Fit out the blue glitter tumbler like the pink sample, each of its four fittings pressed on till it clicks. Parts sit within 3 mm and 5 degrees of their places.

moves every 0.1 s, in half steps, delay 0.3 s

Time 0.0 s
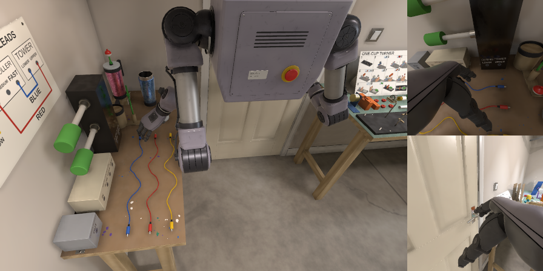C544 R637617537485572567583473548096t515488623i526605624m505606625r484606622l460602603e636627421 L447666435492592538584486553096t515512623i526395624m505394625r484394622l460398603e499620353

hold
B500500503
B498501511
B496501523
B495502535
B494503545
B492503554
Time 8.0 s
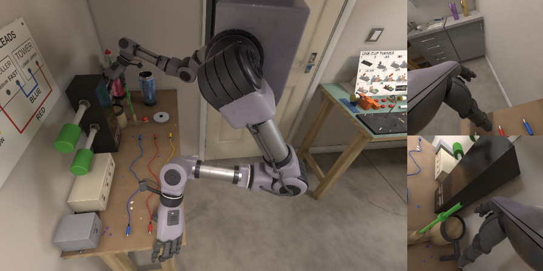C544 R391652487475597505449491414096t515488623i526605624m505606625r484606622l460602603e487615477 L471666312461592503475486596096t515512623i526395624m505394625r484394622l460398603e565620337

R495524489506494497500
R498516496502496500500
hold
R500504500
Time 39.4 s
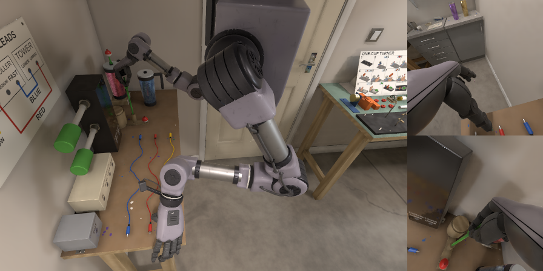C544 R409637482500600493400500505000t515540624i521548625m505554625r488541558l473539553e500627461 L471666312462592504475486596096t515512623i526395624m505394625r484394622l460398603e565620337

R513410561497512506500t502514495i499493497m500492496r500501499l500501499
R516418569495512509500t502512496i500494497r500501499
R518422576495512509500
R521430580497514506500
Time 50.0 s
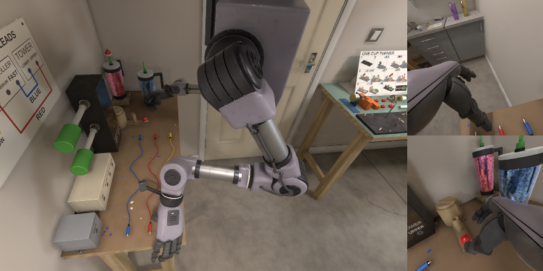C544 R430682492451568446426500567052t515513624i523580625m505580625r489540566l473538559e547632473 L471666312462592503475486596096t515512623i526395624m505394625r484394622l460398603e565620337

hold
hold
hold
R495510494t500505500i500497500m500497500
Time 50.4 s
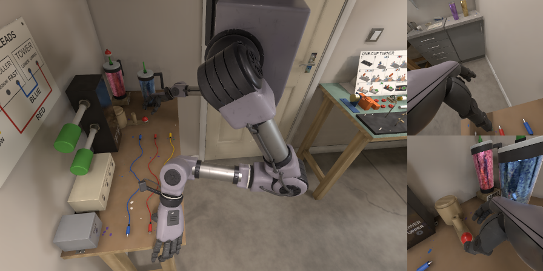C544 R430684491450567446427500568052t515513624i523580625m505580625r489540566l473538559e546632472 L471666312462592504475486596096t515512623i526395624m505394625r484394622l460398603e565620337

R491520489i500499500m500499500
R484528484t500510499i500496500m500496499r500501499l500500499
R484530484t500501500i500498500m500498500r500500501l500499500
R484530484t500504500i500498500m500498500r500501500
R486530483t500497501m500500501r500500501l500500501
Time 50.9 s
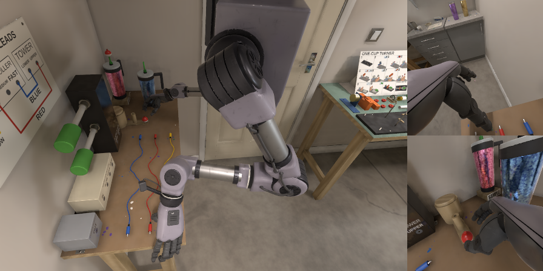C544 R429686490450567445427500568047t515516624i523578625m505578625r489540566l473538559e545633471 L471666312462592503475486596096t515512623i526395624m505394625r484394622l460398603e565620337

R487522487t500498500
R493512493
R498506496
hold
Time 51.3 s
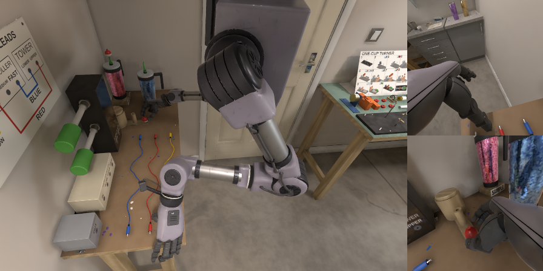C544 R425693486450567445427500568041t515520624i523576625m505576625r489541566l473537560e539634467 L471666312462592503475486596096t515512623i526395624m505394625r484394622l460398603e565620337

hold
hold
Rt500503500i500497500m500496500
Rt500507500i499494500m500493500
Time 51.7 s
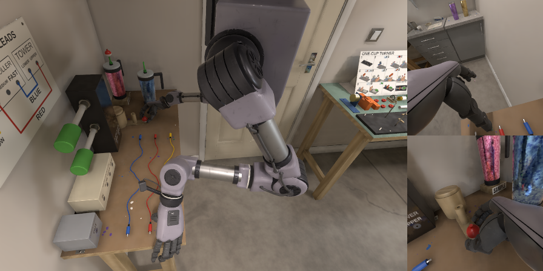C544 R424694485450567445427500568044t515518624i523576625m505577625r489540566l473538560e538634466 L471666312462592504475486596096t515512623i526395624m505394625r484394622l460398603e565620337

Rt500510500i499491500m500490500
Rt500509500i499491500m500495500
Rt500503500i500496500m500495500
Rt500499500i500501500m500498499
Rt501513497i500496499m500492498r500500498l500500498
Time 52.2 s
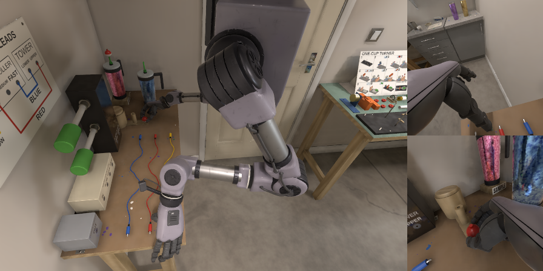C544 R424694485450567446427500568029t515525624i522569625m505569626r489540566l473538560e538634466 L471666312462592504475486596096t515512623i526395624m505394625r484394622l460398603e565620337

Rt502527491i499489497m500487495r500500497
Rt502527491i499488497l500500497
Rt502524492m500486495r500500497
Ri499488497r500500497l500500498
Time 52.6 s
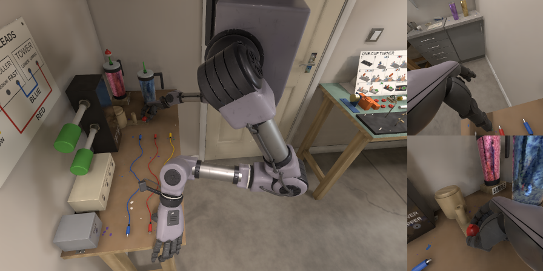C544 R424694485450567446427500568028t515525624i522567625m505568625r489540566l473538560e538634466 L471666312462592504475486596096t515512623i526395624m505394625r484394622l460398603e565620337

Rt503524492l500500498
R500496500r500500497l500500498
R500488500
R500476500t502522493i499490497m500487495r500501497l500501498
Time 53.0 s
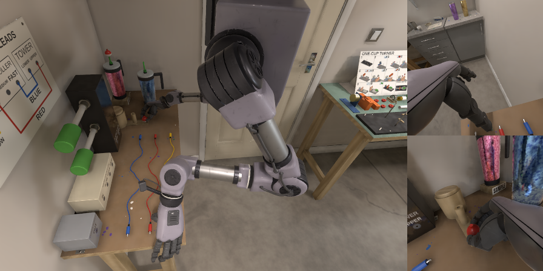C544 R424694485450567446427500568025t515527624i522566625m505568626r489540562l473538557e538634466 L471666312462592504475486596096t515512623i526395624m505394625r484394622l460398603e565620337

R498460500500502500500
R498446504500506500500t502521493m500488495r500501498l500501498
R499430508500512502500i499491497r500501498l500501498
R498416516498516502500i499490497m500487495
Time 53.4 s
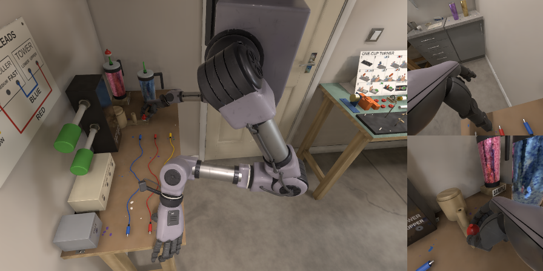C544 R424691485450567446427500568025t515527624i522566625m505568626r488541558l473538554e539634466 L471666312462592504475486596096t515512623i526395624m505394625r484394622l460398603e565620337

R496408523498520502500t503524492r500501499
R495406529498522502500t503525492i499489497m500486495l500501499
R495404531498522502500t503526491i499488496
R496406535498522502500
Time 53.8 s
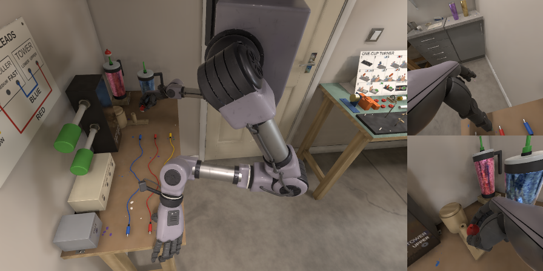C544 R424675488444567450434500575025t515527624i522565625m505567625r488542556l472539552e543634465 L471666312462592504475486596096t515512623i526395624m505394625r484394622l460398603e565620337

R494406539498524502500t503525492i499489497
R495408545498524502500
R495412549500522502500
R498414555500522500500t502523493m500487495
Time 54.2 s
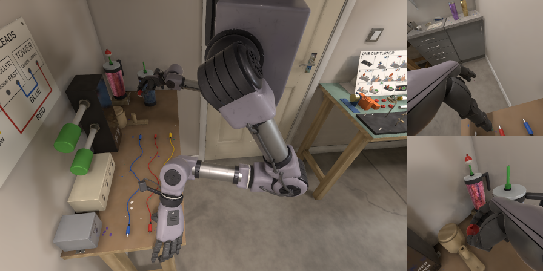C544 R423654496436565460447500585024t515527624i522565625m505567626r488543556l472540551e545634468 L471666312462592504475486596096t515512623i526395624m505394625r484394622l460398603e565620337

R498418559500522498500
R499424564502522498500t502521493i499490497m500488495
R500430574502524498500i499491497
R502444574502522496500t503521494
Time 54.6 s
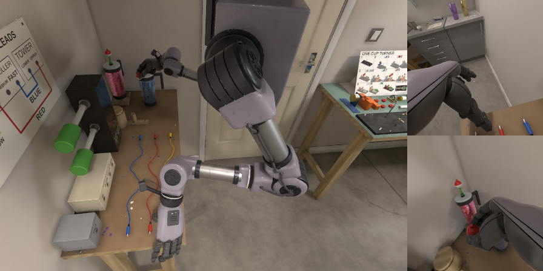C544 R422637505430565470461500592024t515527624i522565625m505567626r488543556l472540551e542632476 L471666312462592504475486596096t515512623i526395624m505394625r484394622l460398603e565620337

R503464566502518498500t503522493
R506486554502516498500t503525492i499489497m500486495
R507500544502514498500
R503508528500510500500t503526491
